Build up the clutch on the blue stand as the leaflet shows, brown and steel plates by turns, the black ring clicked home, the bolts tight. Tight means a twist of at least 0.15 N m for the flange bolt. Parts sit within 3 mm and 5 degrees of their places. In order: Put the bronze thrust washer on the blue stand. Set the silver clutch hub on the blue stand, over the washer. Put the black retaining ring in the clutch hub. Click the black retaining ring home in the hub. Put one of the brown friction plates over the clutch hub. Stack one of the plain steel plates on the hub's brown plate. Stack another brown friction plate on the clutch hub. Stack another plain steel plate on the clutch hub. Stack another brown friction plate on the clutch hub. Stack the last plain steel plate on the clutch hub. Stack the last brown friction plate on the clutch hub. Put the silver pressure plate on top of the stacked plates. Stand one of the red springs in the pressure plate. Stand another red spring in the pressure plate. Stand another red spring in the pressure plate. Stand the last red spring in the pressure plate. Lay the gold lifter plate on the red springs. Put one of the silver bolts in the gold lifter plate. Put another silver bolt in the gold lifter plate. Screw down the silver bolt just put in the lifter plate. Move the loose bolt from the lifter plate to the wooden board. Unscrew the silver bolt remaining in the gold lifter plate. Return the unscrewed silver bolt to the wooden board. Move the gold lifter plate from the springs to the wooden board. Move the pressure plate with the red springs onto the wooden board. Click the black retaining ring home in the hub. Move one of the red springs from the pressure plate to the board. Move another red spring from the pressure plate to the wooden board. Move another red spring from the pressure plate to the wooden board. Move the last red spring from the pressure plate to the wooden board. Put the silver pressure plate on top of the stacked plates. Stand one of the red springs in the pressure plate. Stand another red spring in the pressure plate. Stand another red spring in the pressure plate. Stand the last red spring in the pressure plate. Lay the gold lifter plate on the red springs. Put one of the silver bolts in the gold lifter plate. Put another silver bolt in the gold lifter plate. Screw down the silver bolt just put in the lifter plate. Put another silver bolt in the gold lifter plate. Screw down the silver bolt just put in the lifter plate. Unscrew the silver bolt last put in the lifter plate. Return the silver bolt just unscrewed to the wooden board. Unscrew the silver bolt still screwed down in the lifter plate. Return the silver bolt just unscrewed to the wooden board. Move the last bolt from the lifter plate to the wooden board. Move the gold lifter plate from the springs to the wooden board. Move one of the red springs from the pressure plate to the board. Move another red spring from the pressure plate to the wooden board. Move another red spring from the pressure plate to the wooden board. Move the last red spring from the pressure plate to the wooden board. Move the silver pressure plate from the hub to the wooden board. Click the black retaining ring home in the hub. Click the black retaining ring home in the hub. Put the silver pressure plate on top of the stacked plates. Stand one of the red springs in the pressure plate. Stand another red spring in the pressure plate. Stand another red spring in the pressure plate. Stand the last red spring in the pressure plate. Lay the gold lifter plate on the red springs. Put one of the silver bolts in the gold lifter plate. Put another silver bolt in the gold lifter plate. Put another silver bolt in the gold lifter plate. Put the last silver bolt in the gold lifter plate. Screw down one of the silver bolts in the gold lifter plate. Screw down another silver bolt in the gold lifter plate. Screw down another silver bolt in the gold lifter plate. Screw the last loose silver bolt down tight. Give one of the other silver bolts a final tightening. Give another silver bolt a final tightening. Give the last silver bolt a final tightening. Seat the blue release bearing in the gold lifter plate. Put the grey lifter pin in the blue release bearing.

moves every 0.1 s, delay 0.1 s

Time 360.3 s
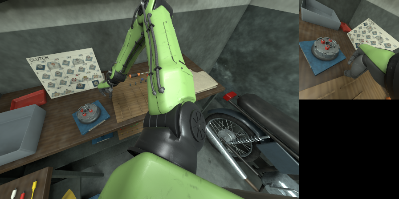C552 R434625354491600499406492533012t515527624i515566626m507543574r490540566e507522350 E434552

B541500504
B551500505
B555500505
B552500504
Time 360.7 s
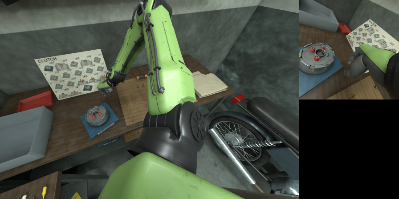C552 R434625354491600499406492533012t515527624i515566626m507543574r490540566e510522349 E434552

R501499499 B542500503
B529500502
B513500501
hold
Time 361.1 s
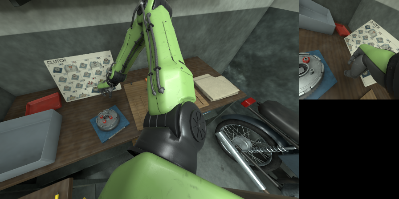C552 R435625354491600499406492533012t515527624i515566626m507543574r490540566e509521349 E434552

hold
hold
hold
hold
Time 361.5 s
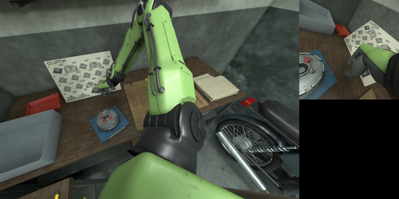C552 R434625354491600499406492533012t515527624i515566626m507543574r490540566e507522350 E434552

hold
hold
R505504510t500499500i500501499
R510510522499501500500
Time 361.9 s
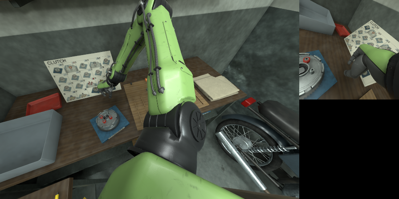C552 R434625354491600499406492533012t515527624i515566626m507543574r490540566e507522350 E434552

R516514534i500501500
R521515541499502500500
R524515543499503500500
R526514543
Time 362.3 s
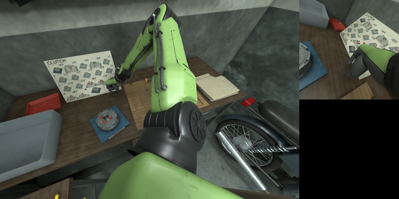C552 R442631369491600497407492535014t515526624i515567626m507543574r490540566e516530353 E434552

R528512543499502499500
R530510543499503499500
R533508542499503499500
R535506540499503499500
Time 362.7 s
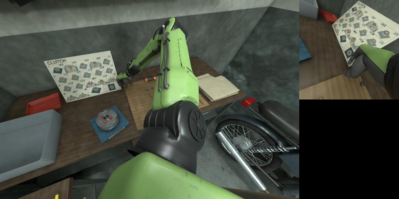C552 R455636388491600496408494539014t515526624i515567626m507543574r490540566e525538354 E434552

R537503538499503499500
R538501536500503499500
R540500535500504498500
R542498533499504498500
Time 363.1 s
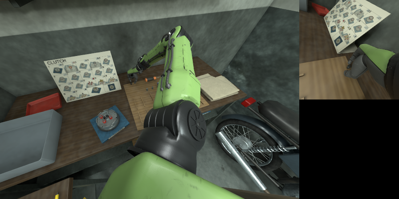C552 R471637404492600495410495543014t515526624i515567626m507543574r490540566e531544354 E434552

R544497529499504498500
R546496526500504498500
R547496524500505499500
R548496521500505499500
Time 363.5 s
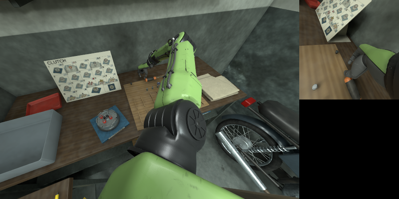C552 R491636417494600494412498548014t515526624i515567626m507543574r490540566e536549353 E434552

R550497517500505498500
R551498514500506498500
R552500511501506498500
R551503507501506498500
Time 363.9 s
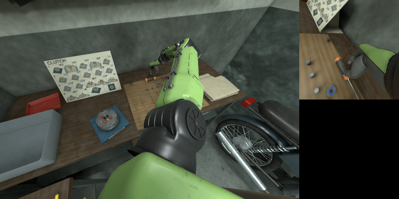C552 R513635424495600494417499556014t515526624i515567626m507543574r490540566e542554352 E434552

R547508503501507497500
R541512501501507497500
R529514499502506498500
R518513498502504498500
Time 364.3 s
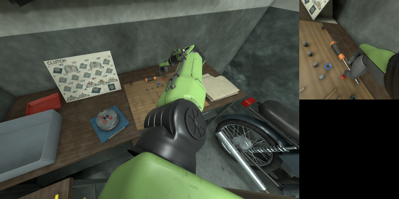C552 R533639425498600497423501564014t515526624i515567626m507543574r490540566e548559349 E434552

R510510498501503499500
R505507498
hold
R500501500500500499500
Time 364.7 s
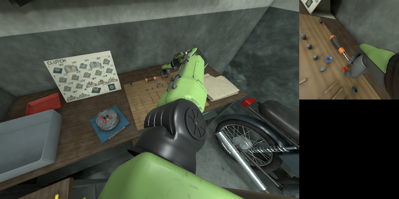C552 R537643424499600498425500566014t515526624i515567626m507543574r490540566e551561348 E434552

hold
hold
hold
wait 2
R500504500501503500500
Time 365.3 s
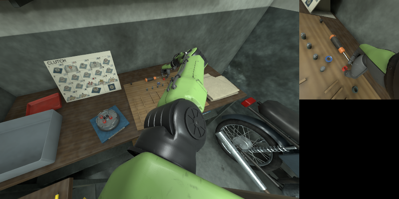C552 R537643425500600498425501567014t515526624i515567626m507543574r490540566e551561348 E434552

R499509501501505500500
R499510501501505500500
R500508500501505500500
R500506500501504500500
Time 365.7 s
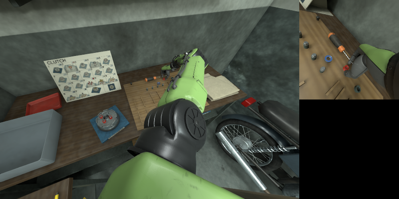C552 R536646425500600499430500571014t515526624i515567626m507543574r490540566e551562348 E434552

R500504499501502499500
R500503499
hold
hold
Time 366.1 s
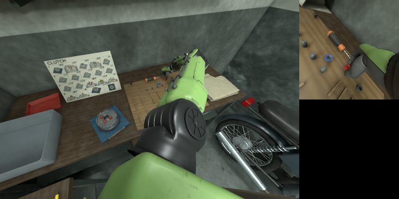C552 R536648425500600500432500573014t515526624i515567626m507543574r490540566e552562347 E434552

Rt500504500i500494500
Rt500505500
Rt500505500i501493500
Rt500504500i501493500
Rt500504500i501493500
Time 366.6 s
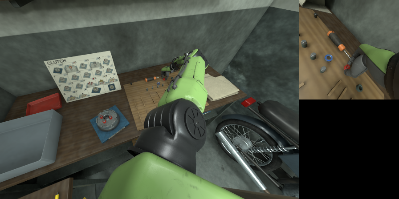C552 R536648425500600500432500573007t515531624i515562626m507543574r490540566e552562347 E434552

Rt500501500i500497499
Rt501506498i501494497m500500498r500500499
R500500500m500500497r500500497
Rt500509498i501493498m500500497
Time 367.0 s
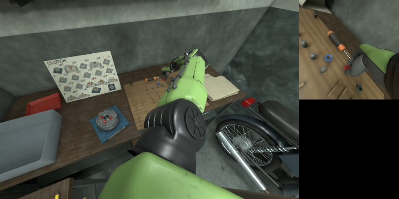C552 R536648425500600500432500573005t515531625i516559626m507543574r490540566e552562347 E434552

Rt500508498m500500497r500500497
Rm500500497r500500497
Ri501492498m500500497
hold
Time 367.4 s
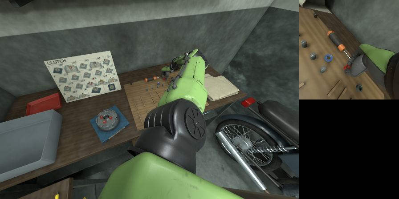C552 R536648425500600500432500573004t515532624i516559626m507543570r490540562e552562347 E434552

R500499500m500501498r500501498
R500494500499499501500
R499488501498496501500
R494481501497493501500
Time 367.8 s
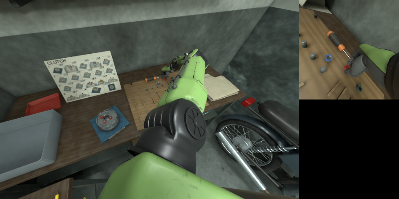C552 R537647425500600500431500573005t515532624i516559626m507544567r490541559e552562347 E434552

R486476501497491502500
R471476500497490502500
R457479499497489502500
R450486496497490502500
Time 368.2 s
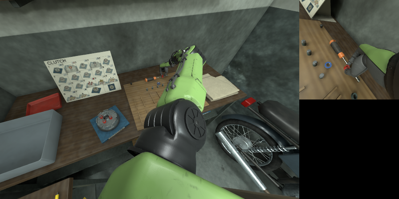C552 R530638425498600495423501564005t515532624i516559626m507545567r490541559e547559350 E434552

R447492492498492502500
R448498489499493501500
R449501485500493501500
R450504482500494502500
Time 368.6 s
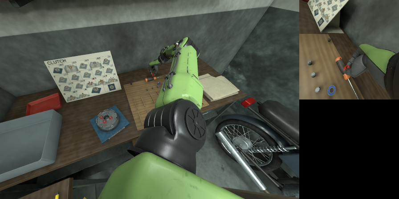C552 R508634422497600492415501553005t515532624i516559626m507545567r490541559e540552352 E434552

R450504480500495502500
R452504477500495502500
R454504474501495501500
R456504471501495501500
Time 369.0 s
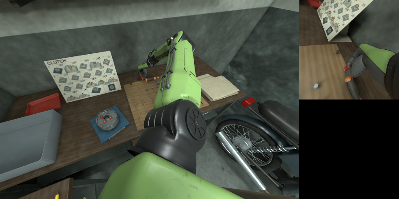C552 R486636413495600492411500546005t515532624i516559626m507545567r490541559e534548354 E434552

R457503467501496502500
R459502465501496502500
R461500463501496501500
R463499461501497501500
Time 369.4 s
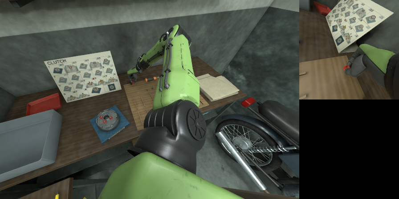C552 R467638400495600493408498540005t515532624i516559626m507545567r490541559e529543354 E434552

R465497459501497502500t502507499m500500499
R468494457501497502500
R470492456501497501500
R473490454501498501500
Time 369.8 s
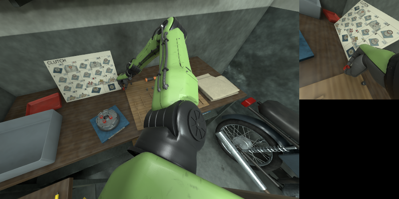C552 R452636382493600495407495535005t515532625i516559626m507545566r490541559e523537354 E434552

R476489453501498501500
R479488452502498501500
R482487451502498500500
R486487449501498499500
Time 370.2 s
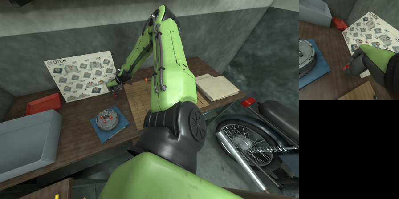C552 R441632362493600498406494533005t516532625i516559626m507545566r490541559e514529353 E434552

R490488449501499498500
R495491452501499498500
R499495457500499497500
R501498467500500497500
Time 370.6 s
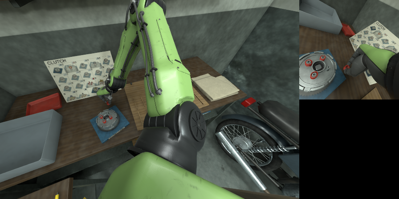C552 R437627341495600500405496531005t516532625i516559626m507545566r490541559e500519348 E434552

R501500477501500497500
R501501485500500498500
R501501491
Rt500507498
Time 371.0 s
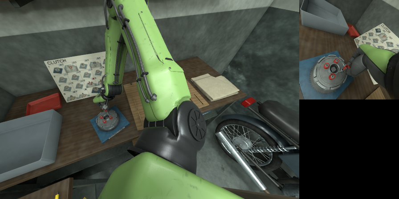C552 R437627330500600501405499531005t516532625i516559626m507545566r490541559e488513341 E434552

hold
R500500500
hold
hold
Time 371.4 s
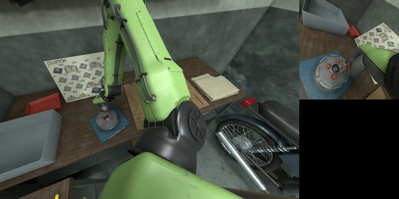C552 R437627329500600500405500531005t515532625i516559626m507545566r490541559e487513341 E434552

hold
hold
hold
R499499499500499500500
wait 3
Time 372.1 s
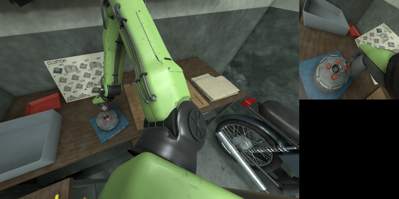C552 R437627328500600500405500530005t515532625i516559626m507545566r490541559e487513341 E434552

hold
R500501500
hold
R500502500
R500503500
R500504499
R500504499
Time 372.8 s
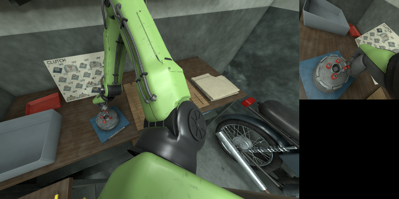C552 R437627329500600500405500530005t515532625i516559626m507545566r490541559e487513341 E434552

R500504500
R499504500e499504500
R499505500e500506500
R500505500e500506500
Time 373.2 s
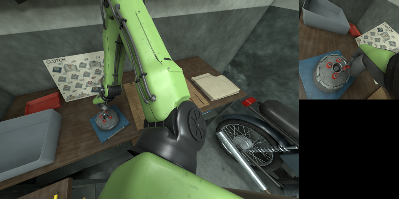C552 R437627329500600500405500530005t515532625i516559626m507545566r490541559e487513341 E434552

R500504500e499504500
R500505500e499505500
R500505500e499505500
R500504500e499504500
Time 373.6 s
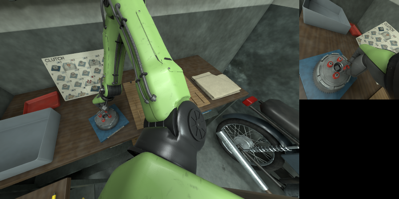C552 R437626328500600500405500530005t515531625i516559626m507545566r490541559e487513341 E434552

R500503500e499503500
R500503500e499503500
R500503500e500503500
hold
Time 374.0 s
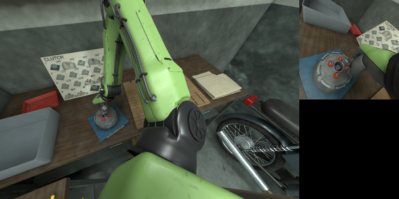C552 R437627328500600500405500530005t515531625i516559626m507545566r490541559e487513341 E434552

R500501500
R500500500
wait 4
Rt500505499i501496499
Rt500501500i500499500
Rt500499500i500501500
Rt500498500i499502500
Rt500496500i499504500
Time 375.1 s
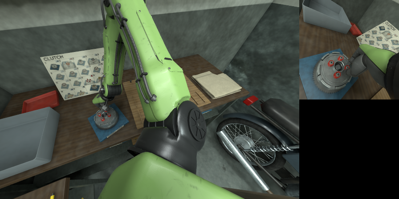C552 R437626328500600500405500530007t515530625i516560626m507545566r490541559e487513341 E434552

Rt500495500i499507500m500500501r500500501
Rm500500502r500499504
Rt500500499i500504499m499501503r500499505
Rm499501503r500499505
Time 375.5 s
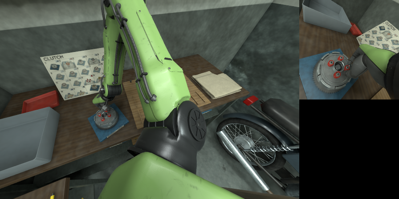C552 R437626328500600500405500530015t515525625i515566626m507545568r490541561e487513341 E434552

Rm500500502
Rm500500502r500500502
Rm500500502
Rr500500501
Rm500500502
Ri500499500
R500498500m500499501
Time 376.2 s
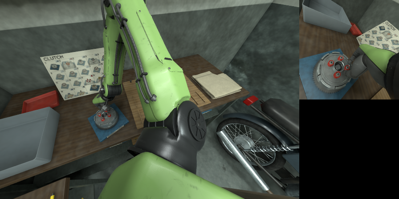C552 R437626328500600500405500530014t515527624i515567625m506545572r490540566e487513341 E434552

R500493500500498502500m500499501
R501488502500497504500t500493500i500507500
R501487510500499507500t500490500i500510500m500499501
R501491520499500508500
